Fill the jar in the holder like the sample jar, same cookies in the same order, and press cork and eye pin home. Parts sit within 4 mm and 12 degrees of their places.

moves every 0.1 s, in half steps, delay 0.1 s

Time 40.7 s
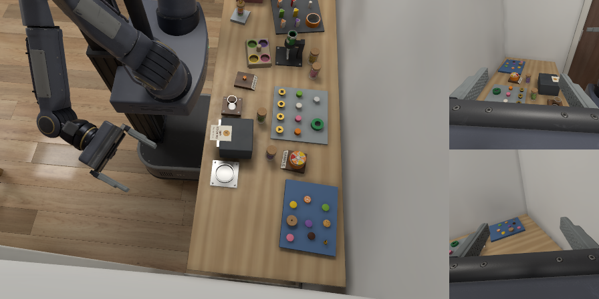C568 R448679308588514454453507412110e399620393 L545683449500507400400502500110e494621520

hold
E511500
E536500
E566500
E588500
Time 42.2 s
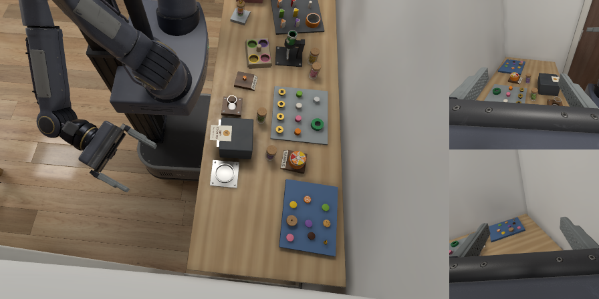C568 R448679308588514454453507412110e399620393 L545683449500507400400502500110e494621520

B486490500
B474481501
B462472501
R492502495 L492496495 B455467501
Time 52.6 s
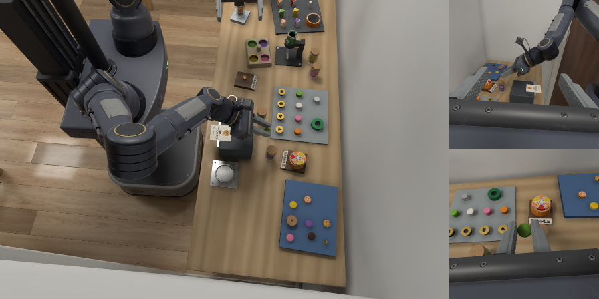C568 R527727359580560492490500400022e454646306 L508683425500507400400502500110e456621496

R427500584
R427500584
R427500584501502502500
R427502584501504502500
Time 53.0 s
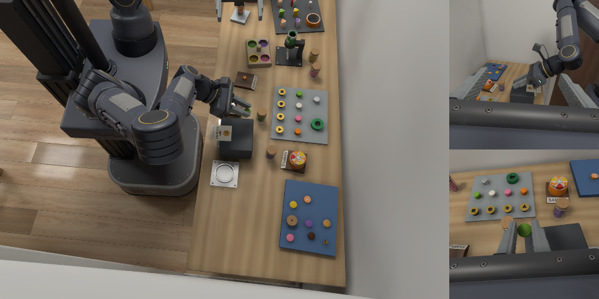C568 R512727377579560491488500401022e468648317 L508683425500507400400502500110e456621496

R428508584500504500500
R431518579500504500500
R439536567
R455550551
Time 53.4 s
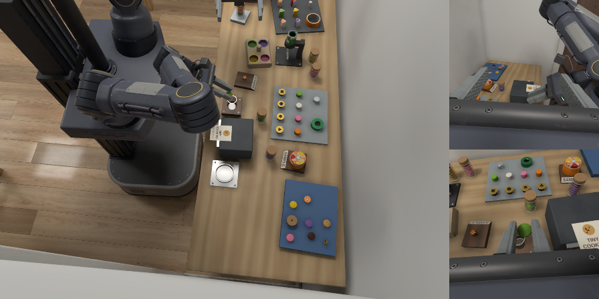C568 R498731393579561489486500401022e485657340 L508683425500507400400502500110e456621496

R474548529
R487536511
R496518501
hold
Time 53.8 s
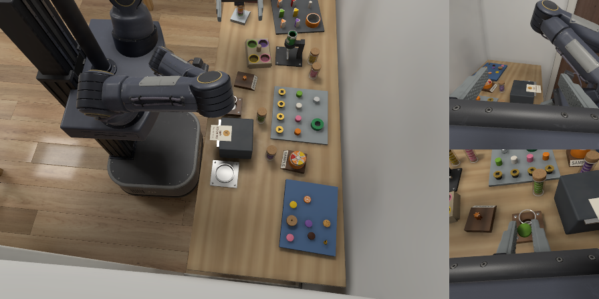C568 R495739397579560489486500401022e490665349 L508683425500507400400502500110e456621496

hold
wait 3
R499500498
hold
hold
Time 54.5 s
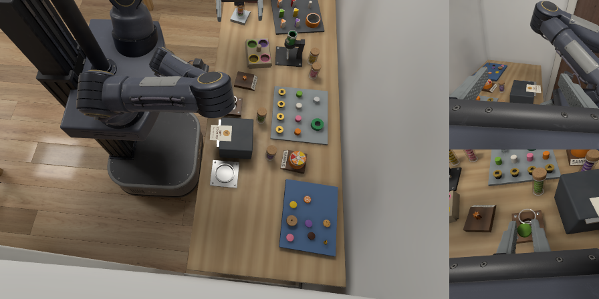C568 R495739397579561489486500401022e490666349 L508683425500507400400502500110e456621496

R499498498
Re499504496
hold
hold
R504500499
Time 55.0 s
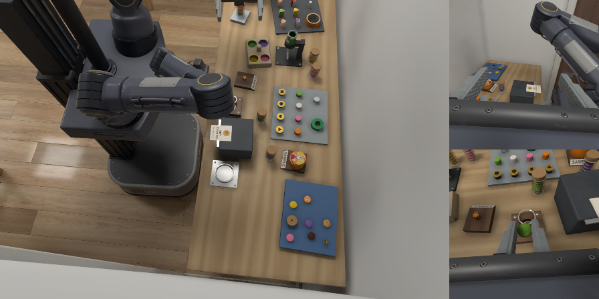C568 R495739397579561489486500401022e490666349 L508683425500507400400502500110e456621496

R509504497
R521508492
R528510490
R530510489
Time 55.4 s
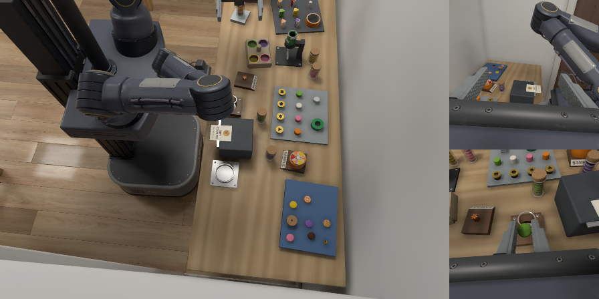C568 R498740396579561489486500401022e489666345 L508683425500507400400502500110e456621496

R527510492
R517510494
R508508497500500500512
R500506500
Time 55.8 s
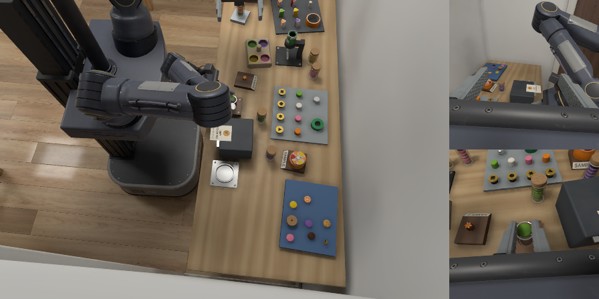C568 R503743394579561489486500401022e489666342 L508683425500507400400502500110e456621496

hold
hold
hold
hold
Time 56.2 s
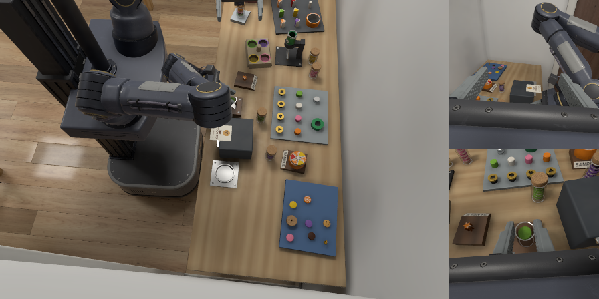C568 R504743394579561489486500401034e489667343 L508683425500507400400502500110e456621496

hold
hold
R499486498
R503472497
R522456490
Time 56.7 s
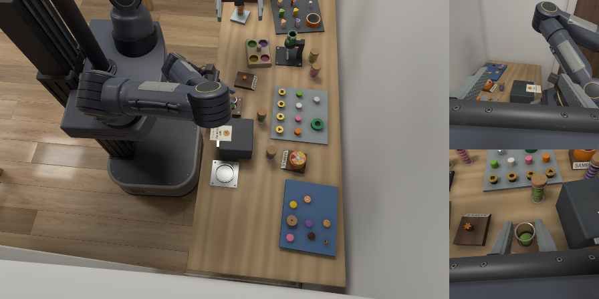C568 R504741394579561489486500401034e488664342 L508683425500507400400502500110e456621496

R545450477499502498500
R572462463499506498500
R590480454500510500500
R591492447500510500500e471490445
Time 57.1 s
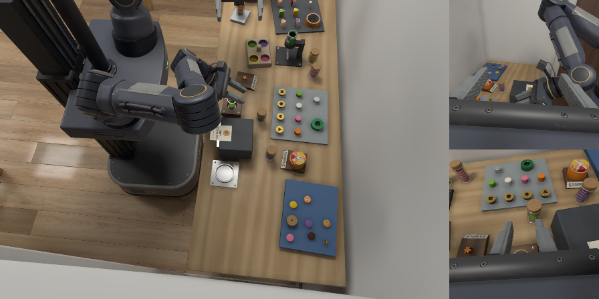C568 R518734388578560485482500402034e480655331 L508683425500507400400502500110e456621496

R588496438500508500500e472498446
R584498427502506499500
R576496421501506497500
R568498413499508498500
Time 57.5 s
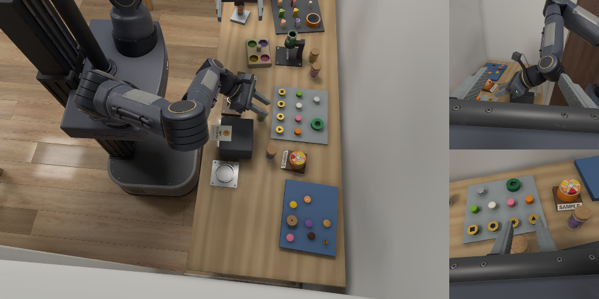C568 R534733375577561482477500403034e476655323 L508683425500507400400502500110e456621496

R560498408500508500500
R552498402500510500500
R546496398500512500500
R541498396500512500500
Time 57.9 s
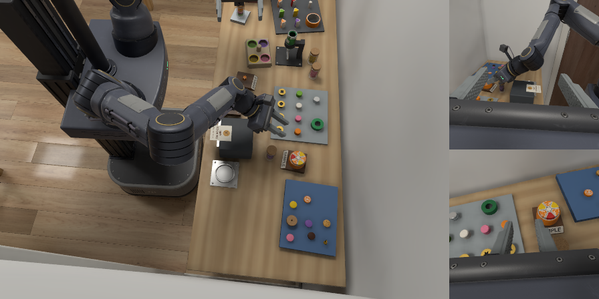C568 R546733356576560476471500404034e469653315 L508683425500507400400502500110e456621496

R534498396499512498500
R529498393499512498500
R525498393500512500500
R521498390500512500500e473506474
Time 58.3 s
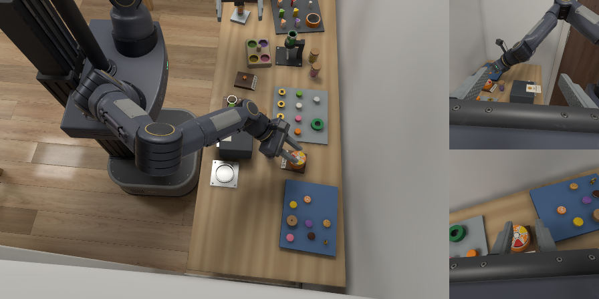C568 R555733331573560469461500408034e462653308 L508683425500507400400502500110e456621496

R519498389500510500500
R516498392500510500500
R517496389499510498500
R515500390499510498500
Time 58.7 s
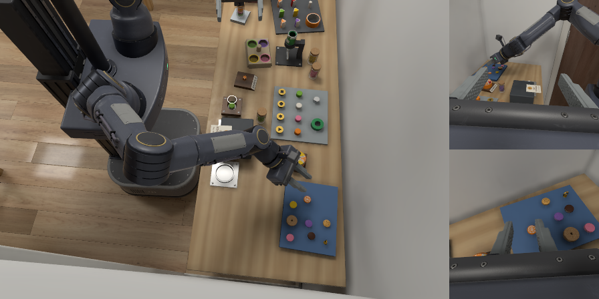C568 R559733307571560464454500411034e457654303 L508683425500507400400502500110e456621496

R515504390500512500500
R514512393500512500500
R513524402500510500500
R510546422
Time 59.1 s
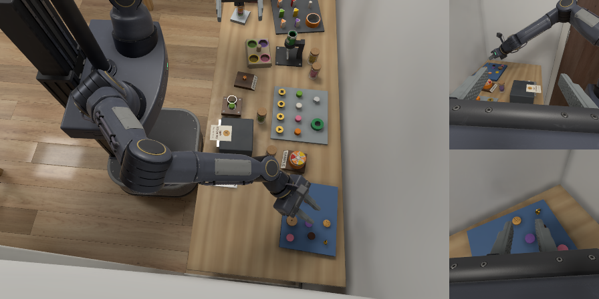C568 R562736285568561458448500415034e457658301 L508683425500507400400502500110e456621496

R507562449
R503554478
R498536494
R496516501
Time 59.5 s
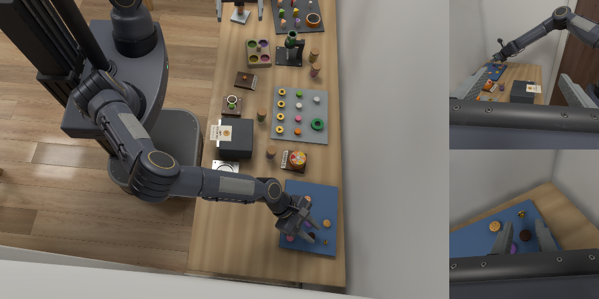C568 R564746277567561458447500415034e459666299 L508683425500507400400502500110e456621496

R497504503
hold
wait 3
R499496503
hold
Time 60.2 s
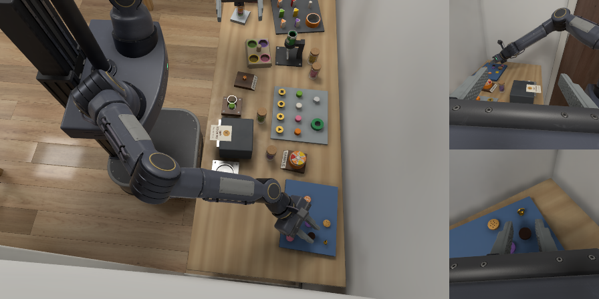C568 R563748278567560458447500415034e459668298 L508683425500507400400502500110e456621496

R499498503
hold
hold
R498502501
R500510500
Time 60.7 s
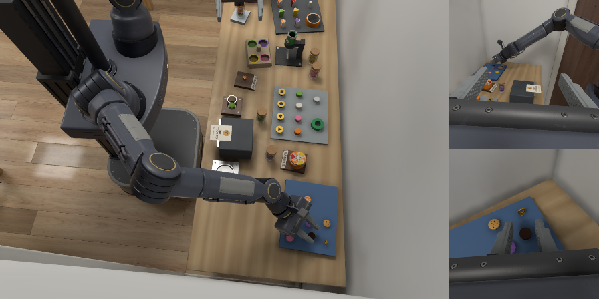C568 R563748278568560458447500415034e459668298 L508683425500507400400502500110e456621496

R502518499
R504524499
R502522499
R500514500
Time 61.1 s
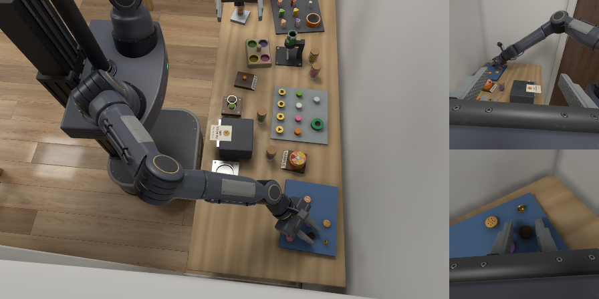C568 R564753277567560458447500415034e460672298 L508683425500507400400502500110e456621496

R498506501
hold
hold
R499498503499502498486
